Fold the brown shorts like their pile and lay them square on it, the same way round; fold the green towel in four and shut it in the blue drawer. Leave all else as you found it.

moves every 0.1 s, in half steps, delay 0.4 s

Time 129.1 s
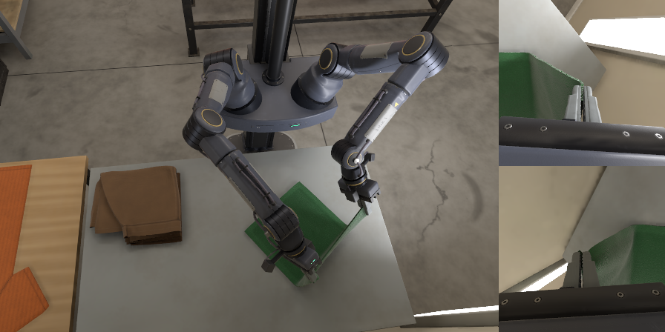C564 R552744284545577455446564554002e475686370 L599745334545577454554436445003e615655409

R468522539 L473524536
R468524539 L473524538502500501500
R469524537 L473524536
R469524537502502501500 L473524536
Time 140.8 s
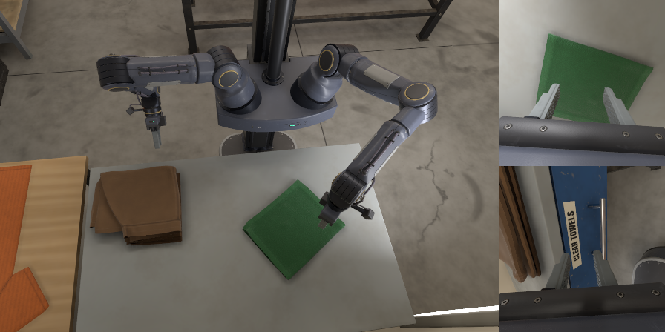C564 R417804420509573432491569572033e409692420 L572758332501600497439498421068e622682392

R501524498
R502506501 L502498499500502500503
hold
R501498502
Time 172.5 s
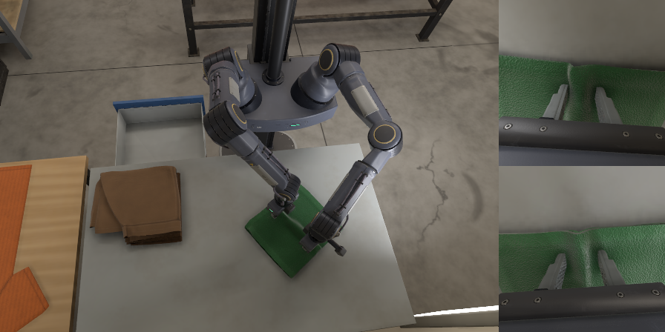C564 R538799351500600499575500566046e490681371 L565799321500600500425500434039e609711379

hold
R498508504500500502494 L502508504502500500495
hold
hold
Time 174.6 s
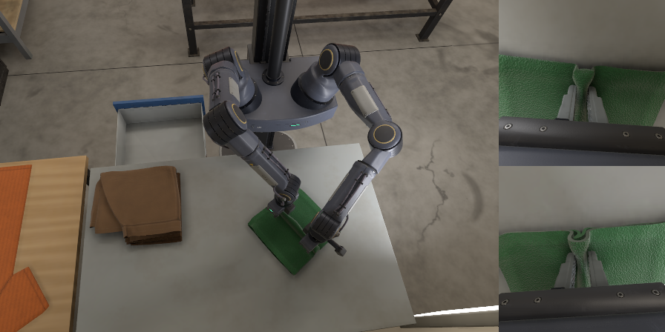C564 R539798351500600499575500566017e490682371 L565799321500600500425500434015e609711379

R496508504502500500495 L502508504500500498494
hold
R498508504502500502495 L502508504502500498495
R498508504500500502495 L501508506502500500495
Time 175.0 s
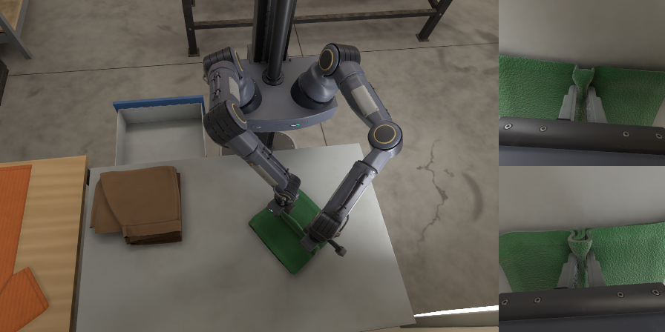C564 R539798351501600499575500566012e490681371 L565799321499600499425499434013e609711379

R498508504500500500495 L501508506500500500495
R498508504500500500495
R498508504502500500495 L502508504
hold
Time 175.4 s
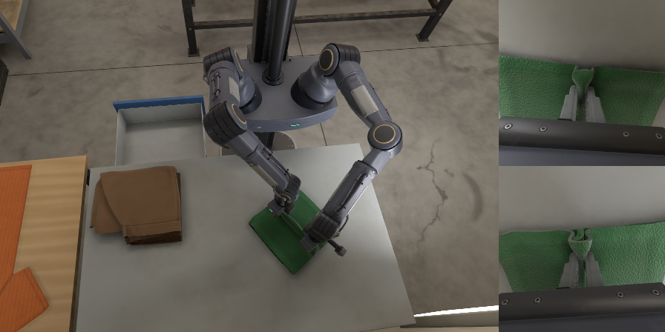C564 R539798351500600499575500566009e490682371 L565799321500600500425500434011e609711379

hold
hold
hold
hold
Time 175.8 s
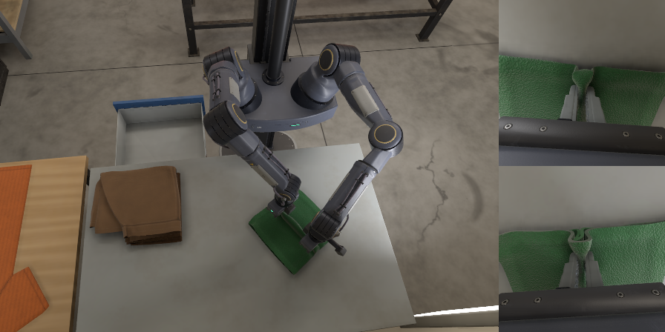C564 R539798351500600499575500566009e490681371 L565799321499600499425499434010e609711379

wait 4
R498502504 L502502504
R498496504 L502494504
R498486504 L502484504e504502500
R498474504 L502474504e504494500
R498468504 L500468504
R498466504 L500466502
R498470504e485488506 L500468502
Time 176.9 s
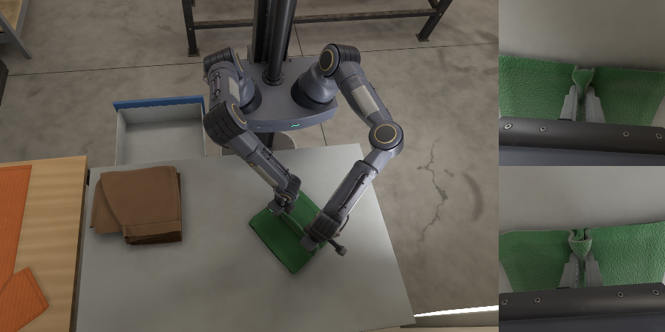C564 R538798351500600500575500566009e490681371 L565798321499600500425499434010e610710379

R500468502e485488506 L500468502
R500470502e489488507 L500468502
R500470502e491486507 L500470502
R500476504 L500476502
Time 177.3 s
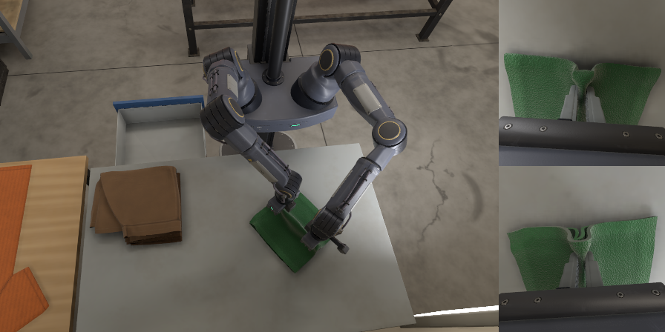C564 R538792351500600500575500566009e488677373 L565792321500600500425499434010e611708380

R500482502 L500480502
R500490502
hold
hold
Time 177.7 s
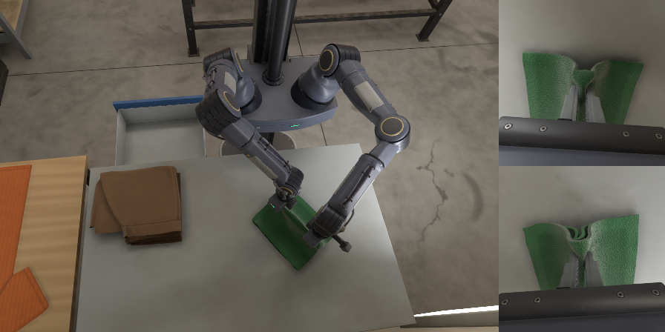C564 R538785351500600500575500566009e486674375 L565785321500600500425499434010e612704381

hold
hold
hold
L498500502
hold
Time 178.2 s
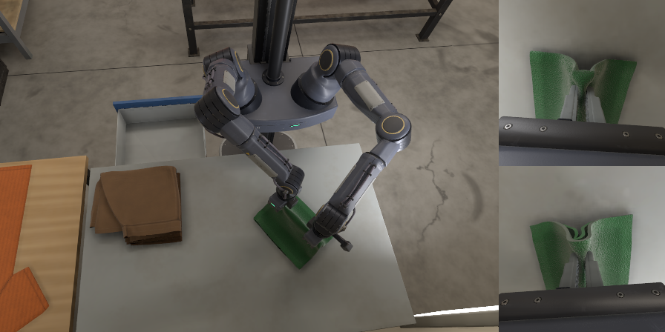C564 R538784351500600500575500566009e485673375 L565784321500600500425499434010e612703381

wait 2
R500496502 L500496502
R500486502 L500486502
R500474502 L500472502
R500456504 L500456502
R500444504 L500444502
R498440502 L500438502
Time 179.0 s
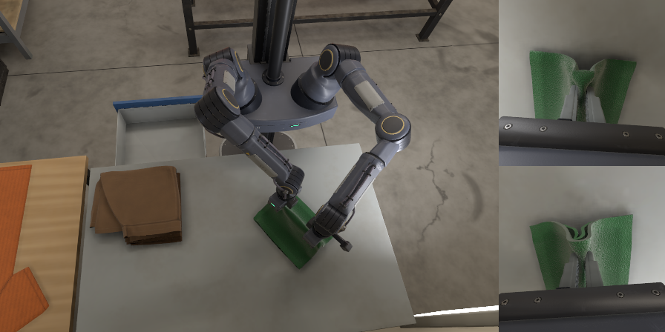C564 R538784351500600500575500566009e485672376 L565784321500600500425500434010e611703381

R498440502 L500438502
R496440500498492502500 L502438502500492502500e505476509
R493438495496484504500 L505438507498484504500e513474512
R489440491495478506500 L509440511496480504500e518470516
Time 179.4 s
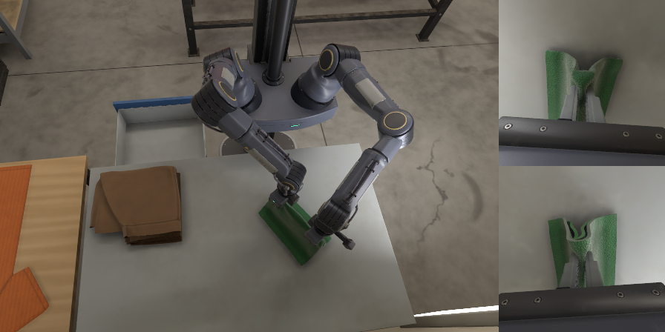C564 R538775351500600500575500566009e483668378 L565776321500600500425499434010e612698382

R485444488495476506500 L511444513496478504500
R483454486495476506500 L510454515494474503500
R485464486493476505500 L508464515493474505500
R485472486493474505500 L508472515493474505500
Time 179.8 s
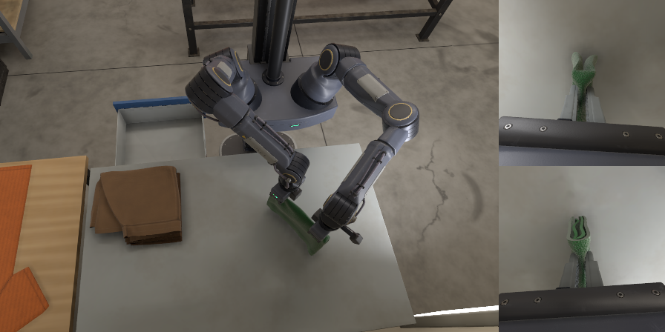C564 R537763350499600498571502570009e480662383 L565763322498600499429498430010e613691384

R487476486491472505500 L508478517493474505500
R488480485491472505500 L506480517491472505500
R490482485491474505500 L504480517491472505500
R490482485491474505500e486500500 L504482517492474503500
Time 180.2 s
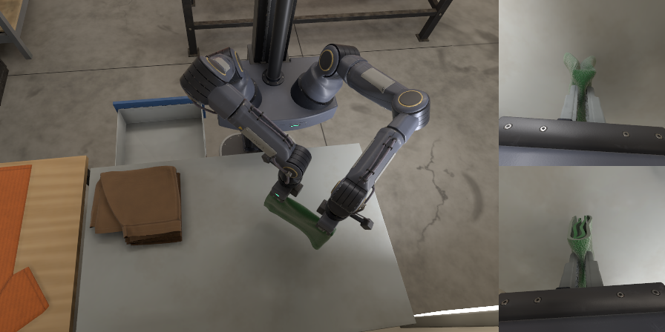C564 R535753347496600494558507581009e477658387 L567753324496600494442493419010e618684389

R490484485492472503500 L504484519492474503500
R490486485492472503500 L502486518492474503500
R492488483490474503500 L502486518492472503500e508484517
R494490483490474503500 L504490519492472501500
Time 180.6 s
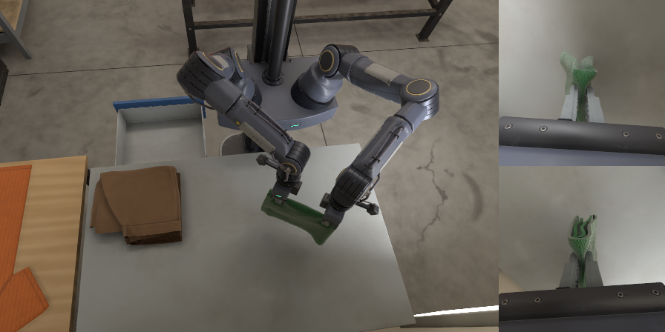C564 R532749344495599488541513590008e475656388 L568749327494599488458486410010e622678394

R496492483492474501500 L502492518492472501500
R498492484492474501500 L502494518492474501500
R496494483490474501500 L500494518492474501500
R498496484490472501500 L500496518492474501500
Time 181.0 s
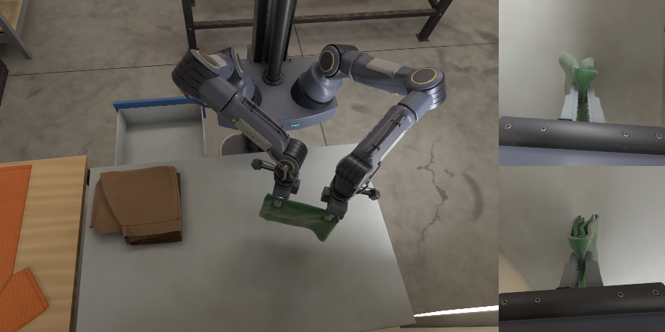C564 R530746340496598481523520595008e472656389 L569746331495598481477480405010e625673398

R500498484490474501500 L500496520492474501500
R500498486492478501500 L500496516492478499500
R499498492494484499500 L499498512494482499500
R500498496498492500500 L499498506
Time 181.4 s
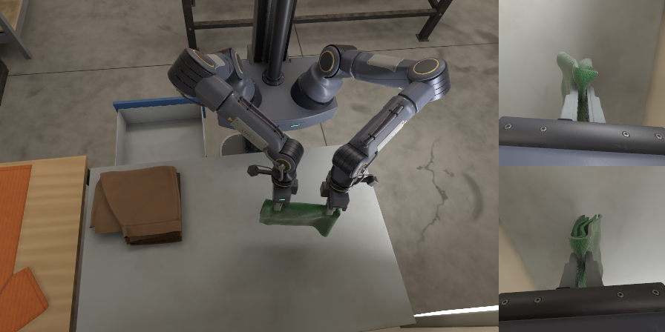C564 R530745336499597474504526596008e470656390 L570745334499597474495474403010e625668402

R500498500
hold
hold
hold
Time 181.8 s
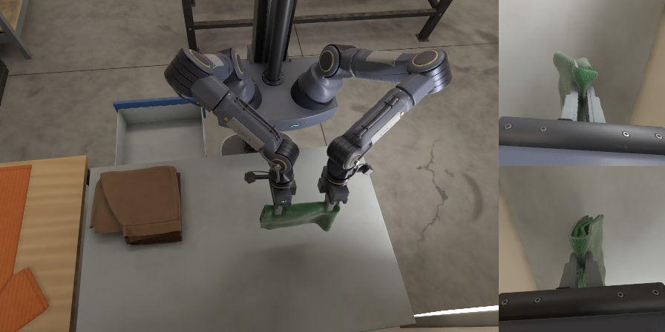C564 R530745333504595469490531594008e468656390 L570745337503595469510469405010e623664405

B498498500
R500498502498498500500 B495495500
R498498504 L498498504 B490490500
B484485500
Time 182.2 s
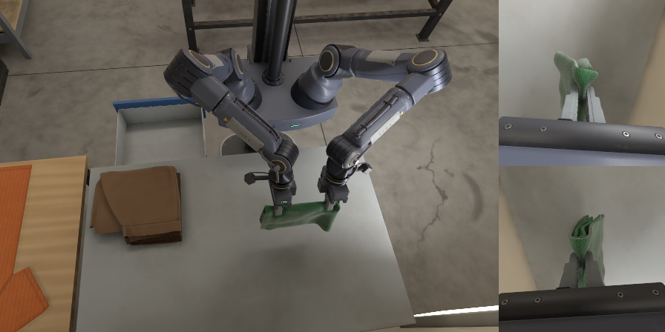C564 R530745333504595469489531594008e468657390 L570745337504595469511469405010e623664405

B479481500
B475477501
B471472501
B467468500
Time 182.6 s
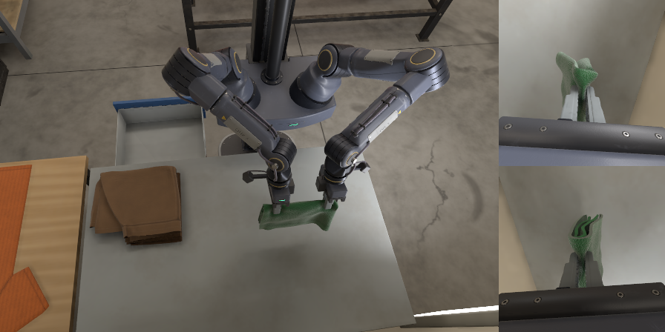C564 R528745334504595469488531594008e465656392 L568745339503595470511469405010e621664407

B464465500
B460462501
B456458501
B454457500
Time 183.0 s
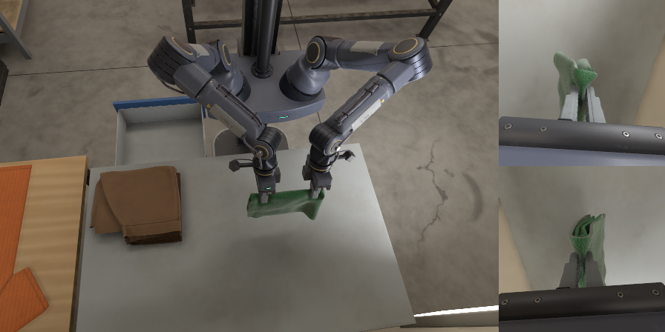C564 R517745344504595469488531594008e455656401 L557745348503595469511469405010e611664416

B451454500
B449452501
B448451501
B446448501
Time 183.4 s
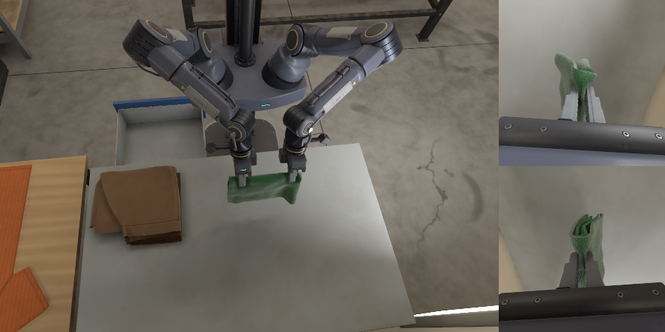C564 R500745358504595469488531594008e437656416 L539745363504595469511469406010e593664431

B447449500
B445448500
B444447501
B445448501
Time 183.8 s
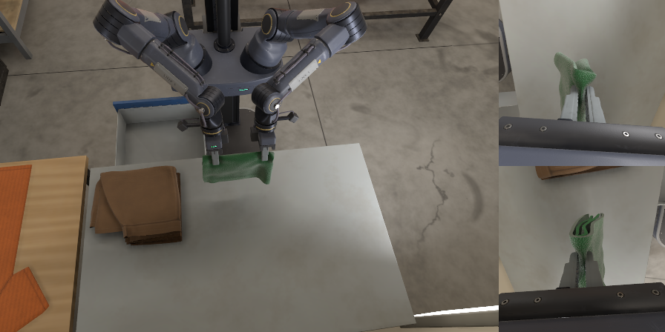C564 R478745377504595469488531594008e415656434 L517745382504595470511469405010e571664450

B447449501
B449451500
B451453501
B453456501
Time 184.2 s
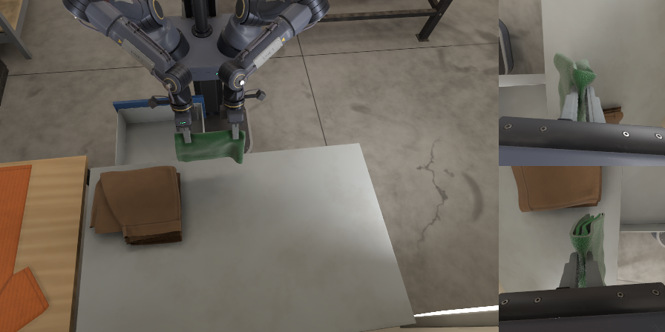C564 R453745397504595469488531594008e391656454 L493745402504595470512469406010e546664470

B455457501
B458460500
B462464500
B464466500
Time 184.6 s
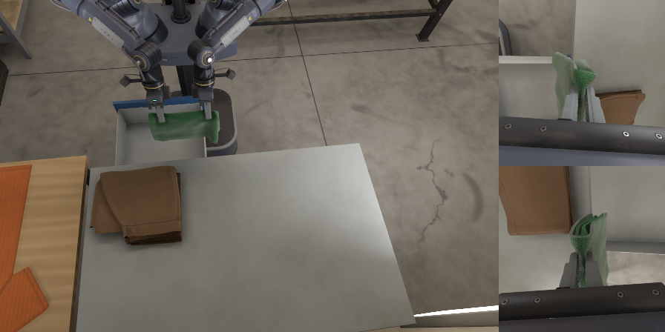C564 R430745416504595469488531594008e367657473 L470745422504595469512469406010e523664489

B469470501
B474475500
B478480500
B482484500
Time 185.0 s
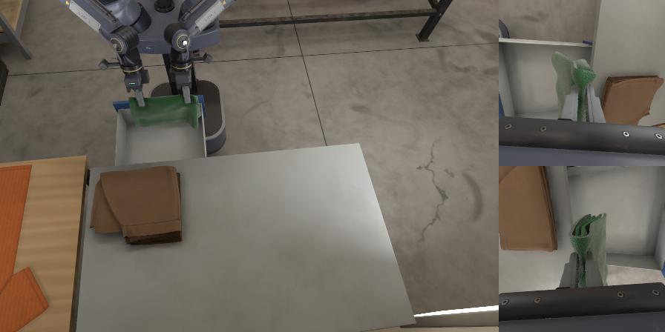C564 R411745432504595469487531594008e348657489 L451745437504595469512469406010e504664505

B487488501
B492492500
hold
hold
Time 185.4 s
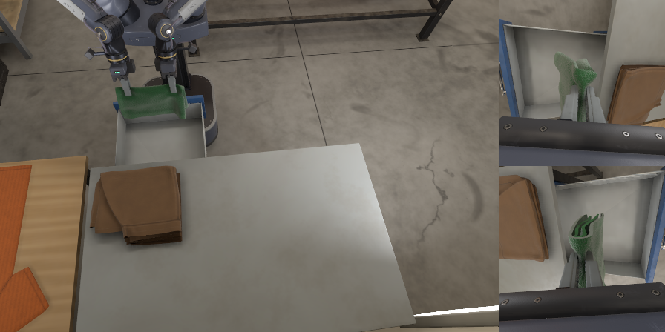C564 R399745442505595469487531594008e336657499 L438745448504595469512469406010e492664515

hold
hold
hold
hold
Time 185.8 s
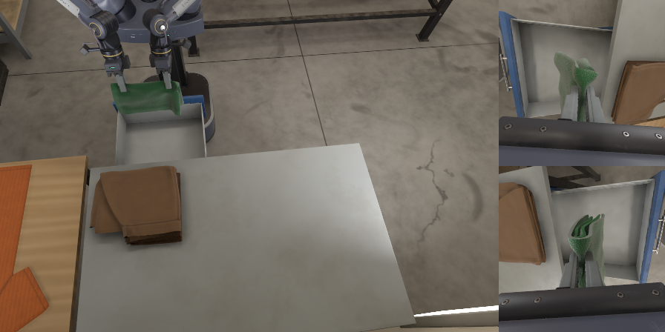C564 R395745446505595469487531594008e332657503 L434745451504595469512469406010e488664519

hold
hold
R499504492 L499504492
R500512480498500500500 L500512480498498500500
